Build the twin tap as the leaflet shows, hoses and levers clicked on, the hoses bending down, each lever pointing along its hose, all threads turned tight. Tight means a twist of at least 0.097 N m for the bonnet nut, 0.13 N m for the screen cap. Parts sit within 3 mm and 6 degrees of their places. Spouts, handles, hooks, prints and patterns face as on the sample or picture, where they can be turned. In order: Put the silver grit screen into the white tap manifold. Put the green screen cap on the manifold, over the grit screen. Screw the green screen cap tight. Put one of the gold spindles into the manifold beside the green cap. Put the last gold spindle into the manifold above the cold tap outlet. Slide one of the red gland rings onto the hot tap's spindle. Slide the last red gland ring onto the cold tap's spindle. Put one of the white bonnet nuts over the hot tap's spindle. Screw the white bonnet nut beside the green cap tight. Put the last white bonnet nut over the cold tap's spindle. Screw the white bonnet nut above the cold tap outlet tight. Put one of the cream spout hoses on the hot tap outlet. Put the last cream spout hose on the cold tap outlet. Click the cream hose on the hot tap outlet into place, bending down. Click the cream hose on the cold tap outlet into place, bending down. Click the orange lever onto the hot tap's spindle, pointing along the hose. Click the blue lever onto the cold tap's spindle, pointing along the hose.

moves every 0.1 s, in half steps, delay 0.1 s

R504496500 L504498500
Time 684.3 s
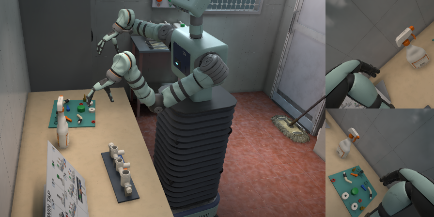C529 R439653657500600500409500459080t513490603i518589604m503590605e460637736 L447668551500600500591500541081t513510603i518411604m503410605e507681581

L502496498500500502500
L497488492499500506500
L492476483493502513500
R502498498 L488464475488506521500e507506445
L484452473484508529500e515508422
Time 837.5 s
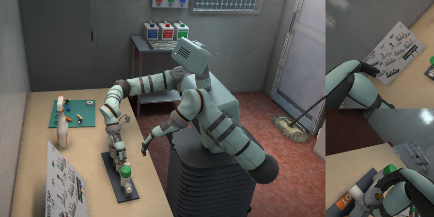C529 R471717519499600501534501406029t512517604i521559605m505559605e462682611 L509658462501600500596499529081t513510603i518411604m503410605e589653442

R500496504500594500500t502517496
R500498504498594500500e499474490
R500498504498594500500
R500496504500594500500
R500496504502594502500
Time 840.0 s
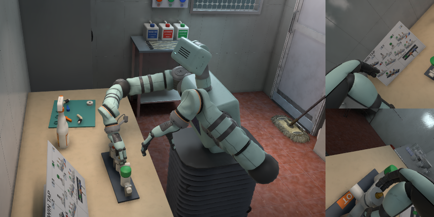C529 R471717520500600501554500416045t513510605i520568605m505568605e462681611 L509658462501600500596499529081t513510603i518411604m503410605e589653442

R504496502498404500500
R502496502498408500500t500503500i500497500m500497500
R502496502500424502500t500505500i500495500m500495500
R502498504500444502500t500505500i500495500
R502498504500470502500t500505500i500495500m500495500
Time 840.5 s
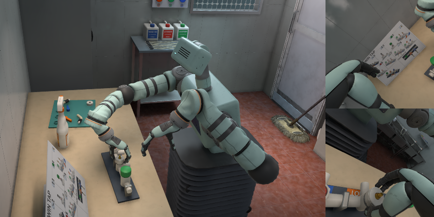C529 R471717519501600500598499481039t513513605i520565605m505564605e469679591 L509658462501600500596499529081t513510603i518411604m503410605e589653442

Rt500504500i500495500m500495500
Rt500504500i500495500m500495500
Rt500502500i500499500m500499500
R500496504500500500500t500508498i499496499m500497499
Rt501515496i499493498m500494497
Rt501516496i499492498m500492497
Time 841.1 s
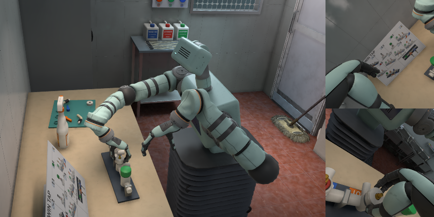C529 R471717520500600500599500489031t513517605i520561606m505561606e471678588 L509658462501600500596499529081t513510603i518411604m503410605e589652442

R502496504500504500500t501516496i499491498m500491497
R502496504500522500500
R502496504500544500500i499491498
R502496504500568500500
R502496504500584500500
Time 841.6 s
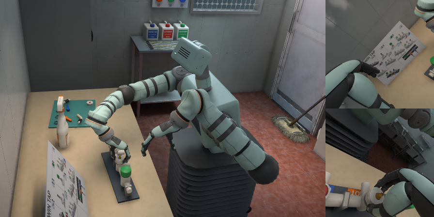C529 R471717520500600500596500472029t513518604i520560605m505560605e468679592 L509658462501600500596499529081t513510603i518411604m503410605e589652442

R502496504500592500500
R502496502500594500500
R502496502498594500500
R502496504498596500500
R502496502500594500500e492472527
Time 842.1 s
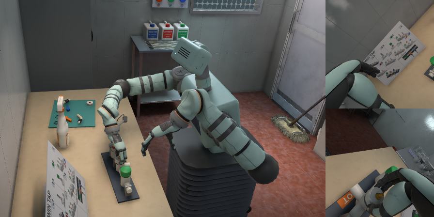C529 R471717520500600501542501409029t512518604i520560605m505560605e462681612 L509658462501600500596499529081t513510603i518411604m503410605e589653442

R502496502500594500500
R502496504498594500500
R502496504498594500500t503516496
R502496502500594500500
R502496502500594502500
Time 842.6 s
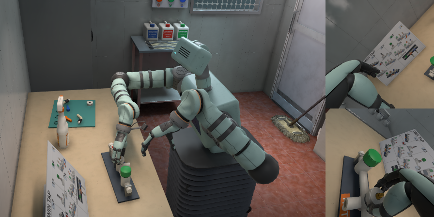C529 R471717520501600500456500410029t512518604i520560605m505560605e461672613 L509658462501600500596499529081t513510603i518411604m503410605e589652442

R502496502502594502500
R502496502502592502500t501512498i499493499m500494499
R502496502500576502500t500504500i500498500m500498500
R502496502500556502500t500499500i500501500m500501500
R502496502502532500500t500499500i500501500m500501500
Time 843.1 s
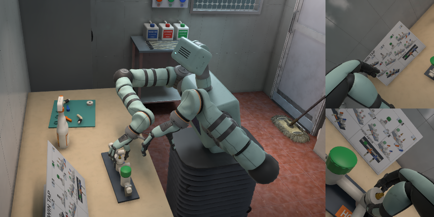C529 R471717520500600499404500473030t513518604i520560605m505561605e467660595 L509658462501600500596499529081t513510603i518411604m503410605e589652442

R502496502502508500500t501499500i500502500m500502500
R502496504500480500500t501498500i500502500m500502500
R500498504500456500500t500495500i500506500m500506500
R500498502500432500500t500495500m500506500
R502496502500414500500
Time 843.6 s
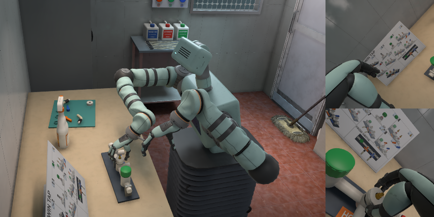C529 R471717520500600500405500470037t513514605i521564605m505565605e466660596 L509658462501600500596499529081t513510603i518411604m503410605e589652442

R500498504500406500500t500498500m501501500
R500498504498406500500i499501500
R500496502498406500500
R500498502500406500500
R502498502500406498500
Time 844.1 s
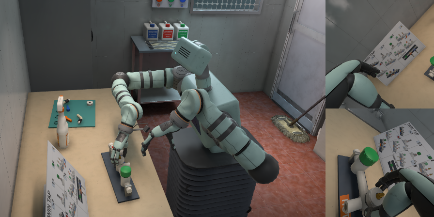C529 R471717520500600501460500408045t513511605i520568605m506568605e461673613 L509658462501600500596499529081t513510603i518411604m503410605e589652442

R500496502500406498500
R500496502498406498500
R502498502498404500500
R502498502498406500500
R502496502500406500500
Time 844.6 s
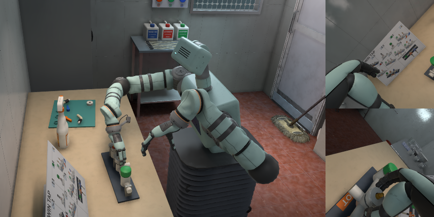C529 R471717520500600501547500412045t513511605i520568605m506568605e462680611 L509658462501600500596499529081t513510603i518411604m503410605e589652442

R502496502500406500500
R502496502500408500500t500503500i500497500m500497500
R502496502500424502500t500505500i500495500m500495500
R502496502500444502500t500505500m500495500
R502496504500470502500t500505500i500495500m500495500
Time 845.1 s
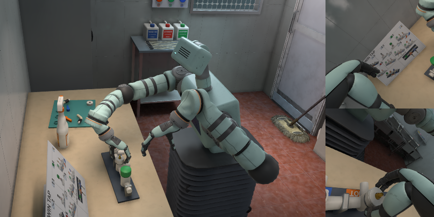C529 R471717519501600500597499476040t513513605i520566605m506566605e469678591 L509658462501600500596499529081t513510603i518411604m503410605e589652442

R502498504500490502500t500504500i500495500m500495500
Rt500499500i500495500m500495500
Rt500500499i500499500m500499500
Rt500507499i500497499m500497499
Rt501514498i500494499m499495498
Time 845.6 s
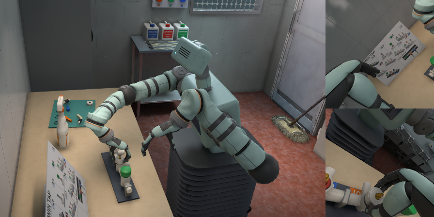C529 R471717519500600500599500490033t513515604i520561606m506561606e471677587 L509658462501600500596499529081t513510603i518411604m503410605e589652442

R500496504500504500500t501518496i499492498m499492497
R502496504500522500500
R502496502500544500500i499491498m500491497
R502496502500568500500t500511498i499494499m500493498
R502496504500586500500
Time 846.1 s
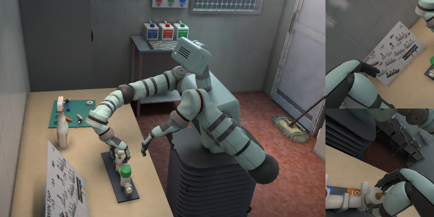C529 R471717519500600501594500466030t513517604i520560605m505560605e468679592 L509658462501600500596499529081t513510603i518411604m503410605e589652442

R500496504498592500500t500513498i499493499
R500498502498594500500t501514497
R500498502500594500500t501516496i499491498m500492497
R500498502500594500500t501517496m500491497
R500498502498594500500
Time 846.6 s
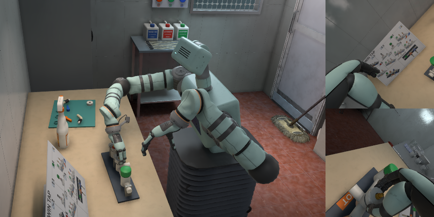C529 R471717520500600501534501406030t513518604i520560605m505560605e462680612 L509658462501600500596499529081t513510603i518411604m503410605e589652442

R500496502498592500500
R500496504500594500500e499472488
R500498502500594500500
R500498502498594500500
R500496504500594500500
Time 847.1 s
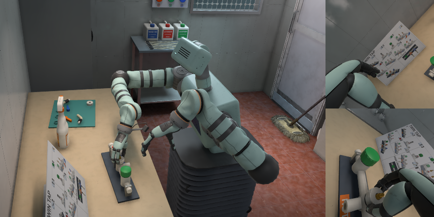C529 R471718520500600500448501414029t513517604i520560605m506560605e461670612 L509658462501600500596499529081t513510603i518411604m503410605e589653442

R500496502500594500500
R502496502500592502500t500513497i499493498m500494498
R502496502500578502500t500504500i500498500m500498500
R500496502500558500500t500499500i500501500m500501500
R500496504500532500500t500499500i500502500m500501500
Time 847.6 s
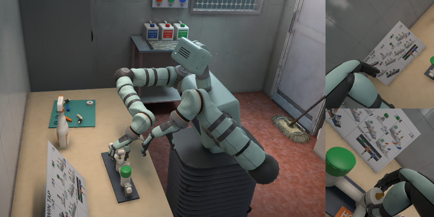C529 R471717520500600500402500478031t513516605i520560605m506560605e467658594 L509658462501600500596499529081t513510603i518411604m503410605e589652442

R502496504500506500500t500499500i500502500m500502500
R502496502498478500500t500499500i500503500m500503500
R502498502498456500500t500495500i500506500m500505500
R500498504500432500500i500506500m500506500
R500498504500414500500
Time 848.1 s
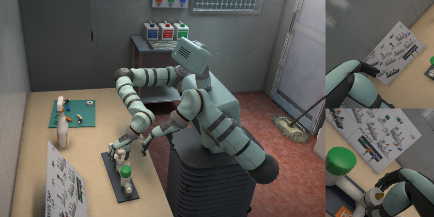C529 R471717520500600500407500464040t513512605i520566605m506565605e466659595 L509658462501600500596499529081t513510603i518411604m503410605e589652442

R500498502500408498500
R502498502500406498500
R502496502498406500500
R500496502498406500500
R500496502498406498500
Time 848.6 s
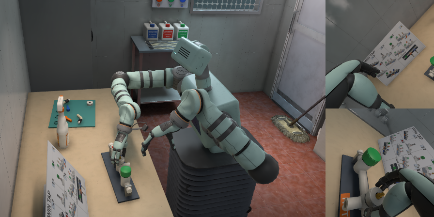C529 R471717520500600501469501405045t513510605i520568605m506569605e461672613 L509658462501600500596499529081t513510603i518411604m503410605e589653442

R500496502498406498500
R500498502498406498500
R502498502500406500500
R502496502500404500500
R502496502498404500500
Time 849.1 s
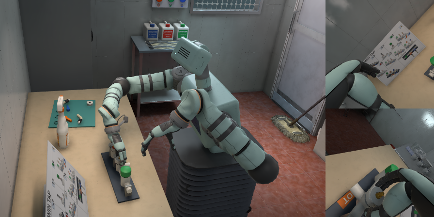C529 R471718520500600501554501416045t513510605i520568605m506569605e462679611 L509658462501600500596499529081t513510603i518411604m503410605e589653442

R504496502498406500500
R504496502500410500500t500504500i500497500m500497500
R502498502500424500500t500507500i500495500m500495500
R502498502500444502500i500495500m500495500
R502496504500470502500t500505500i500495500m500495500
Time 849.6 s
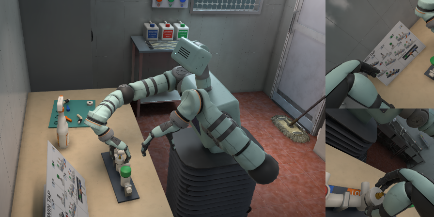C529 R471718519501600500598499481038t513514605i520565605m506565605e469678591 L509658462501600500596499529081t513510603i518411604m503410605e589653442

R502496504500490502500t500504500i500495500m500495500
Rt500499500i500495500m500495500
Rt500501500i500499500m500499500
Rt500508498i499497499m500497499
Rt501515497i499494499m499495498
R500498504500504500500t501518496i499492498m499493497
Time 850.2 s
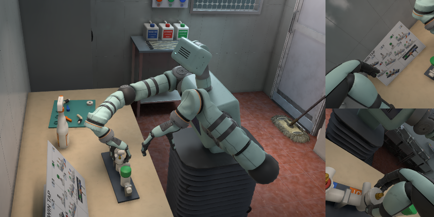C529 R471717519500600500599500489032t513516605i520561606m506561606e471677588 L509658462501600500596499529081t513510603i518411604m503410605e589652442

R502496504500522500500t501516496
R502496502500544500500t501516496i499490498m500492498
R502496502500568500500
R502496504500586500500
R500498504500592500500
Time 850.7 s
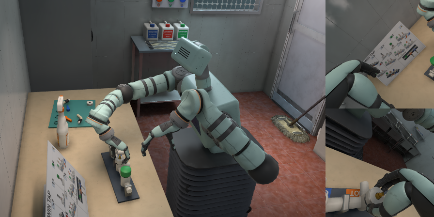C529 R471718520500600501591500458029t513518604i520560605m505560605e466680596 L509658462501600500596499529081t513510603i518411604m503410605e589653442

R500498502500592500500
R500496502498594500500
R502496502498594500500
R502498502500592500500
R500498502500594500500
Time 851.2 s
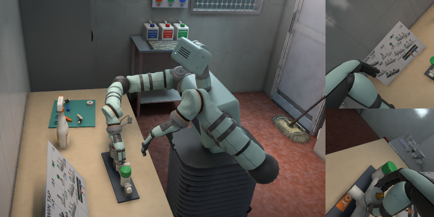C529 R471718520500600500525501403029t513518604i520560605m505560605e461677614 L509658462501600500596499529081t513510603i518411604m503410605e589653442

R500496502500594500500
R502496502500594500500
R502498502498594500500
R500498502498594500500
R500496502500594500500
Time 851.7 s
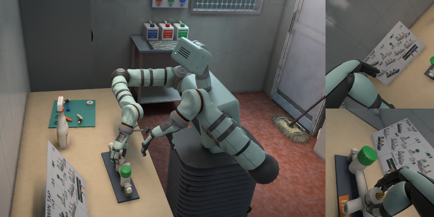C529 R471718520500600500440500420029t513518604i520560605m505560605e461666609 L509658462501600500596499529081t513510603i518411604m503410605e589653442

R500496502502592500500t501513497i499493498m500494498
R500496502502578502500t500504499i500498499m500498499
R500496502500558502500t499500500i500501500m500501500
R500496504500532500500t500499500i500502500m500502500
R502496504500506500500t500499500i500502500m500502500
